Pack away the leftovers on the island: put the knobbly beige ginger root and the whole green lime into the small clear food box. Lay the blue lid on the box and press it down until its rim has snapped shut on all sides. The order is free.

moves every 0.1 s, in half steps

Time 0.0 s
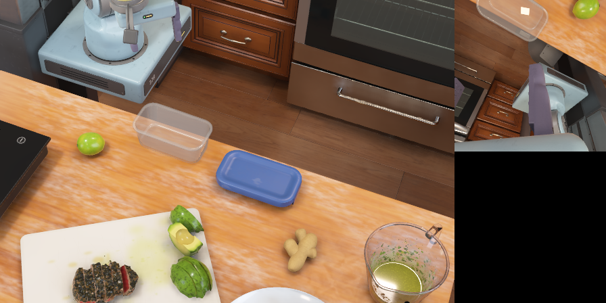C550 R469741515509599493406507468072e448688599

hold
R500504500
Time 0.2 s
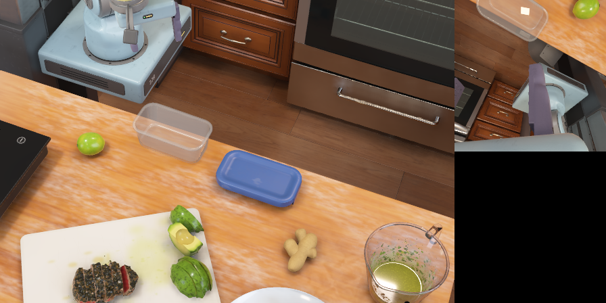C550 R469741515509599493406507468072e448688599

R500514500e500514500
R500528500e500530500
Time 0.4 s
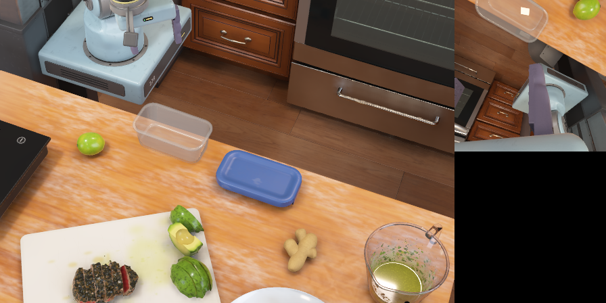C550 R469744515509599493406507468072e448689599

R500538500e500540500
R500546500e500540500
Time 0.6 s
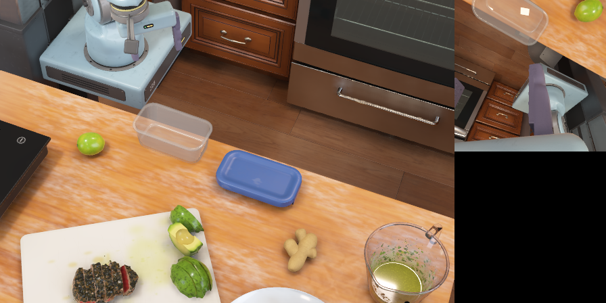C550 R469748515509599493406507468072e448694599

R500552500e500540500
R500544500e500538500
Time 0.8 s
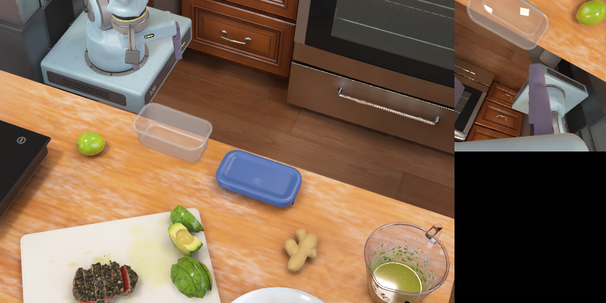C550 R469754515509599493406507468072e448698599

R500536500e500540500
R500538500e500540500
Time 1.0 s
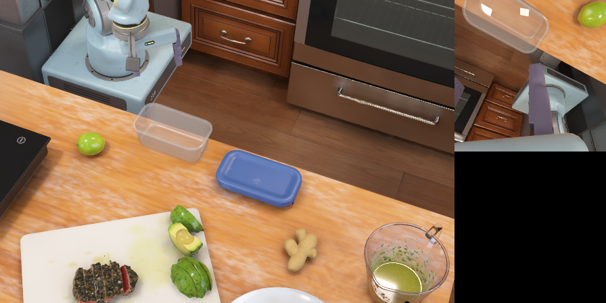C550 R469758515509599493406507468072e448702599

R500538500e500540500
R500540500e500540500
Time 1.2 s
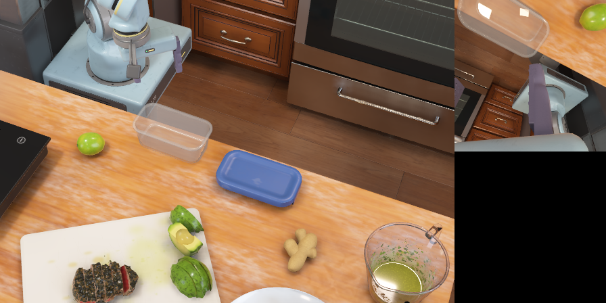C550 R469763515509599493406507468072e448707599

R500540500e500540500
R500540500e500540500
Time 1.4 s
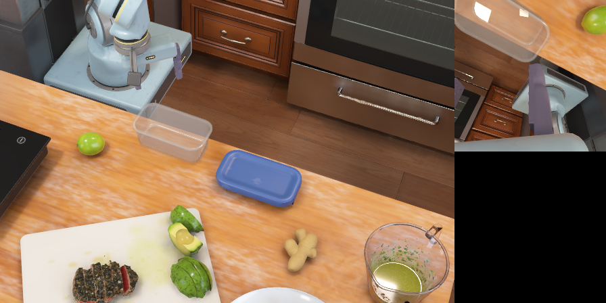C550 R469767515509599493406507468072e448711599

R500540500e500540500
R500538500e500540500
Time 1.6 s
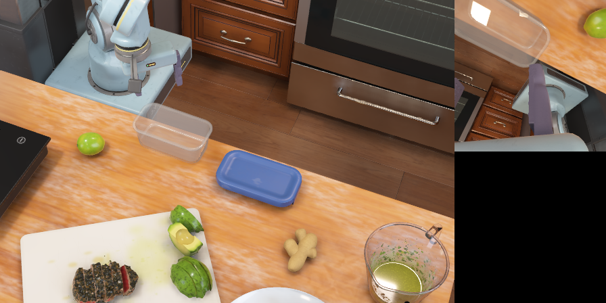C550 R469772515509599493406507468072e448716599

R500534500e500540500
R500526500e500540500
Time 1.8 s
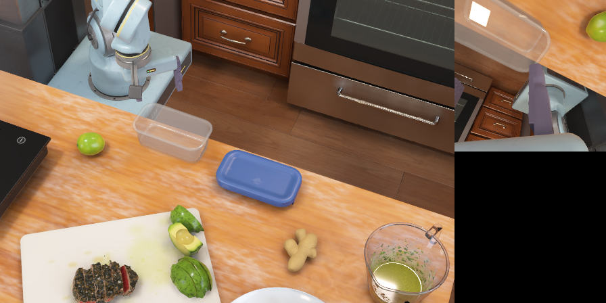C550 R469775515509599493406507468072e448720599

R500514500e500524500
hold
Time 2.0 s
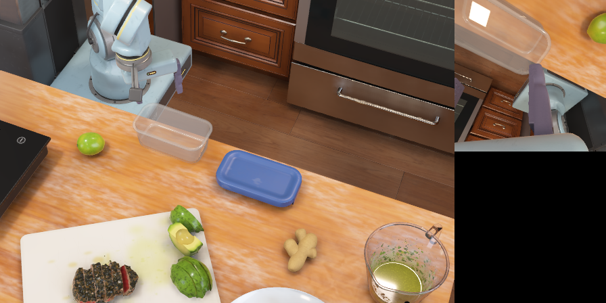C550 R469776515509599493406507468072e448723599

hold
hold
hold
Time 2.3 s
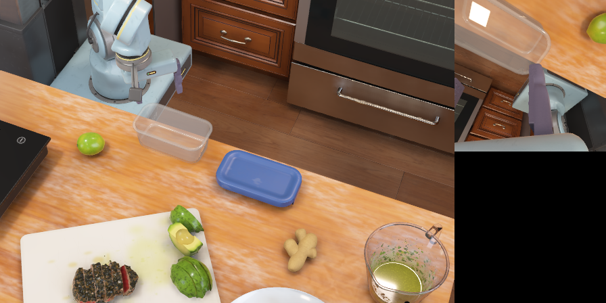C550 R469776515509599493406507468072e448723599

R519506482496498499500
R540510459489494497500
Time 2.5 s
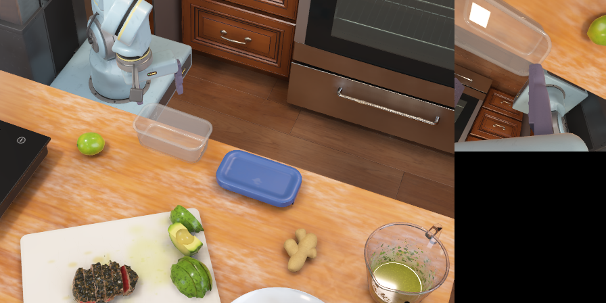C550 R470776514510599492406506467072e449723598

R557512441484492496500
R565512432482490495500
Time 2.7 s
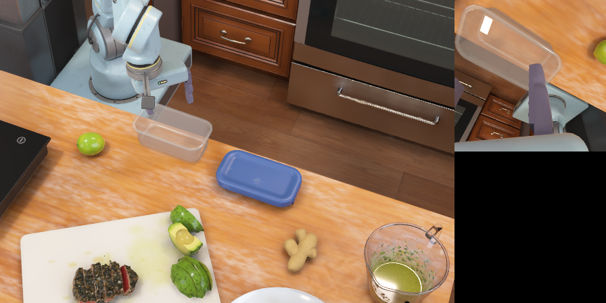C550 R476778507511598487407506464072e452725594

R571516426479490494500
R570516426479490494500
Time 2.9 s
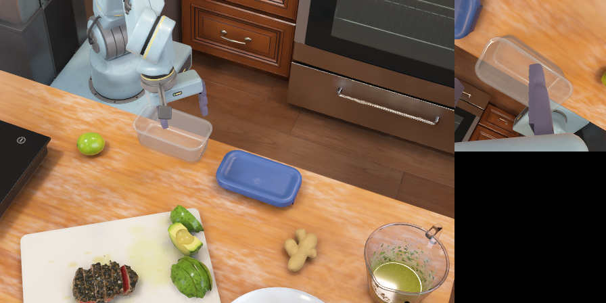C550 R484779499514597480409505460072e456727589

R572514428479488492500
R571514426479488492500
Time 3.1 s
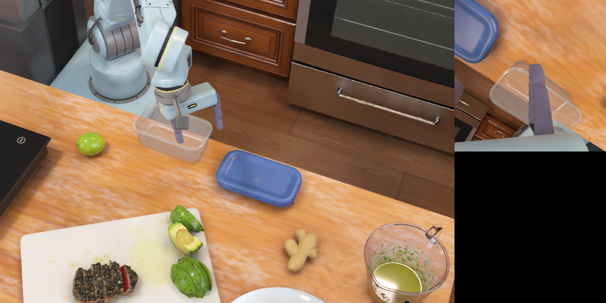C550 R492781491518595473411504456072e460729583

R571514426481490491500
R571514426481490491500
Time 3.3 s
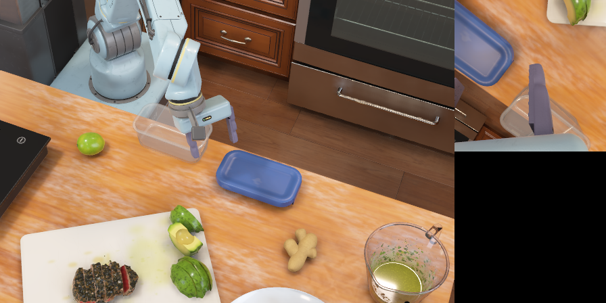C550 R498782485521593469412504453072e463733578

R573514425479490492500
R572514428479488492500e525540446
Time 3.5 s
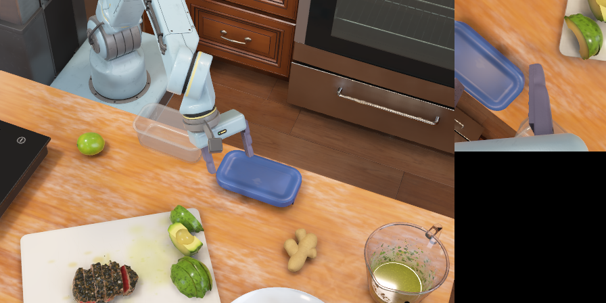C550 R506784477525590463414503449072e467737572

R571516426480488489500e520542444
R570516426479488487500
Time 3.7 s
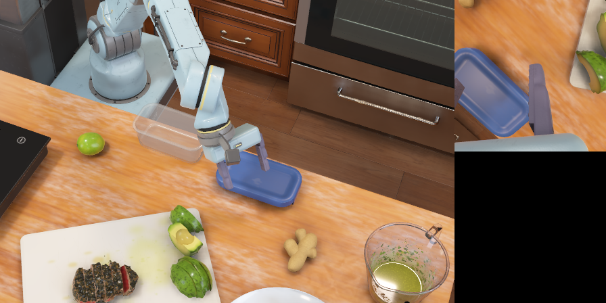C550 R516786467531585457417502444072e470741566

R571518430479488487500
R566524434483490491500
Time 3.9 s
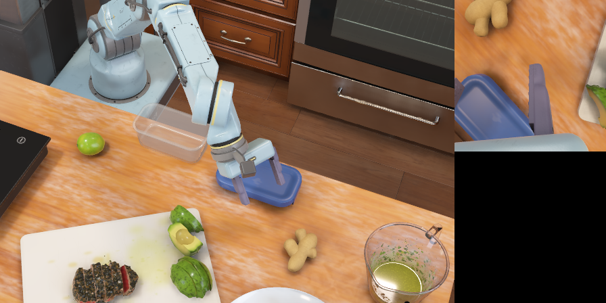C550 R524788460537580452419502441072e473747560

R564534435485492492500
R562540437488494493500
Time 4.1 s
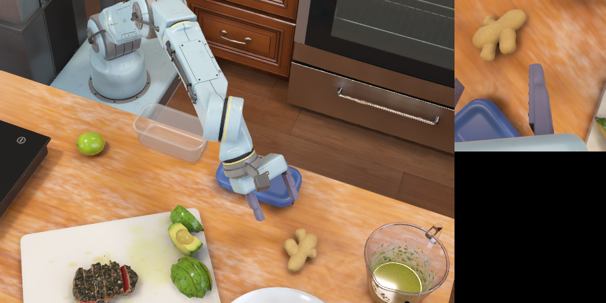C550 R531791453540576449421501438072e476754553

R551538449490496495500
R535528464493496496500
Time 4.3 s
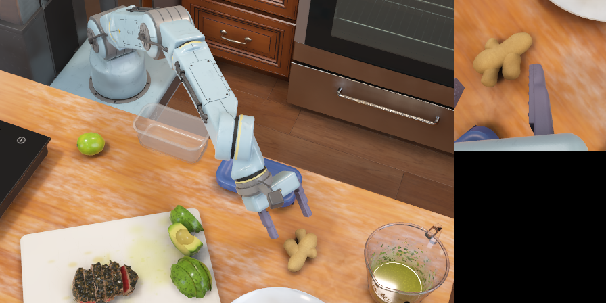C550 R537796447542574447422500437072e480761548

R519516482
hold
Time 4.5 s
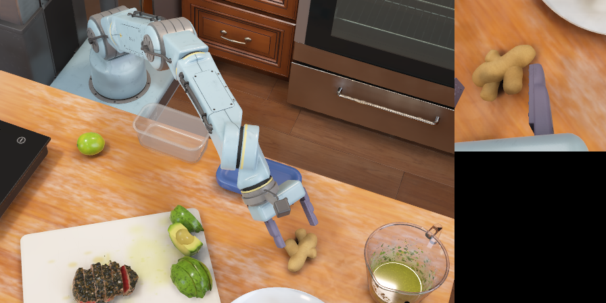C550 R539798445544573447423500436072e481765546

R500498500499500498500
hold
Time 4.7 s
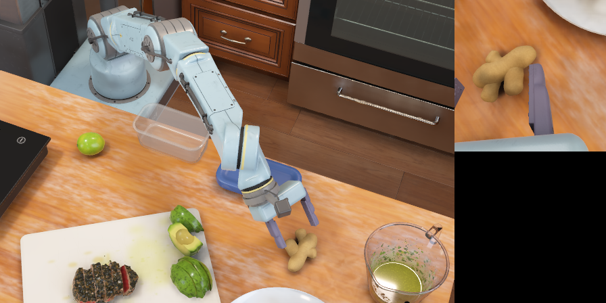C550 R539797445544572447423500436072e481765546

R501504502
R505518511
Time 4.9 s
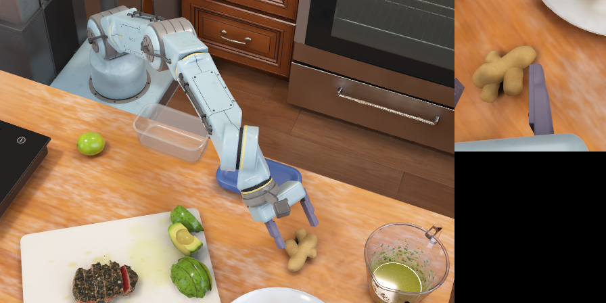C550 R539798445544572447423500436072e481765546

R507534517500502500500
R509538514
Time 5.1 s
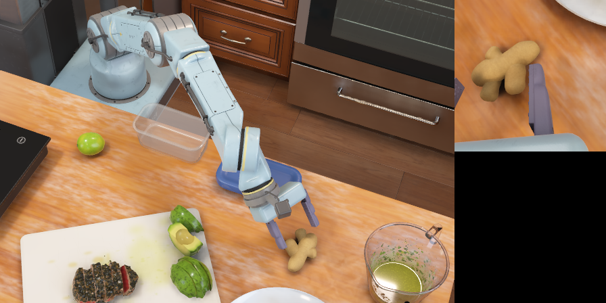C550 R540801447544572446422500437072e481763547

R507536508
R505534503
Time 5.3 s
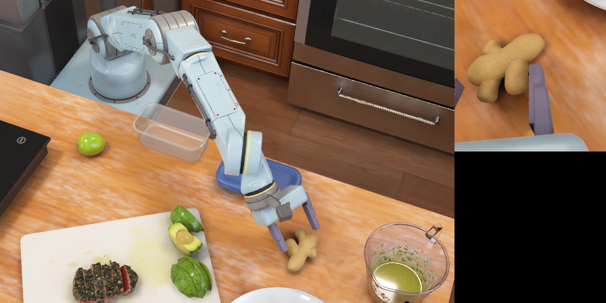C550 R541804448544572446422500437072e482763548

R506530500
R504518499
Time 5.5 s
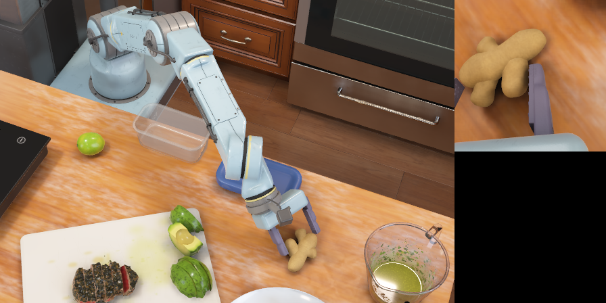C550 R542809448544572446422500437072e482763548

hold
hold
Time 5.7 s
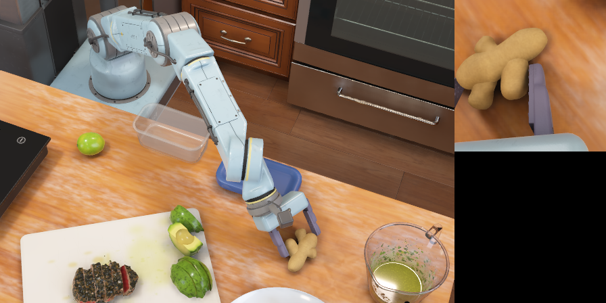C550 R542809448544572446422500437072e482763548

R500500500500500500486
hold
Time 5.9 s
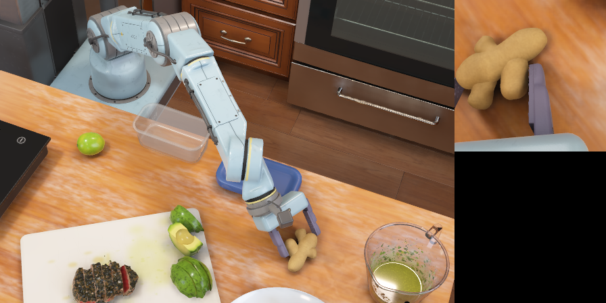C550 R542809448544572446422500437072e482763548

hold
hold
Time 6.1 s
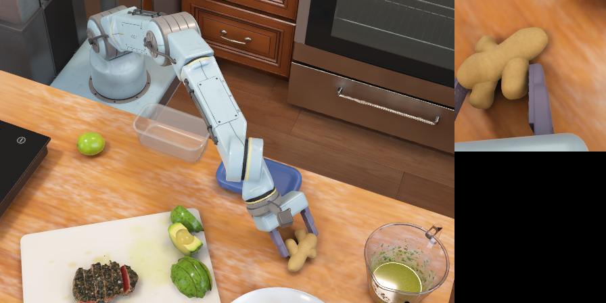C550 R542809448544572446422500437066e482763548

hold
hold
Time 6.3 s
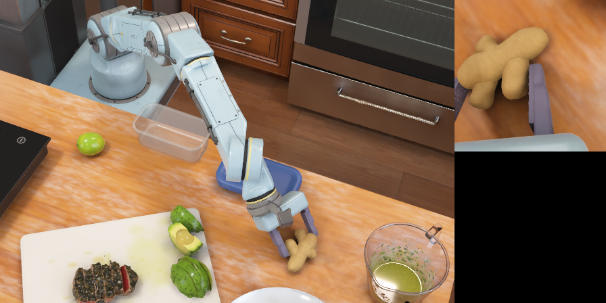C550 R542809448544572446422500437065e482763548

R500500500500500500490
hold
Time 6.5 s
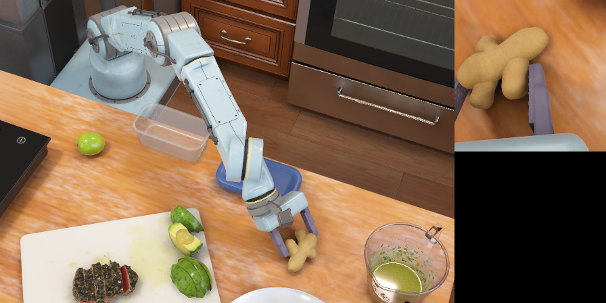C550 R542809448544572446422500437065e482763548

hold
hold
hold
